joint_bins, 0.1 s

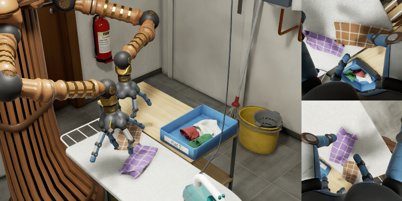R joints 58 90 -113 120 70 -67 -89, 599 -270 1018, 14 0 -99, -91 39 -13, 70, tips 0 -69 179, 146 0 157, 0 20 179, -146 0 157. L joints 28 75 -102 118 65 -81 66, 539 -35 1017, 10 -11 -99, -89 44 -14, 70, tips 0 70 179, 139 0 161, 0 -20 179, -138 0 162. Torso joints 483. Base. Camera 1269 -1575 2124, -32 80 -52, 93 36 -2

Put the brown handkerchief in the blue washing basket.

126 127 130 126 130 124 139 91 128 128 128 128 128 128 128 128 128 128 128 128 128 129 128 128 130 129 121 91 128 128 128 128 128 128 128 128 128 128 128 128 128 128 128 128
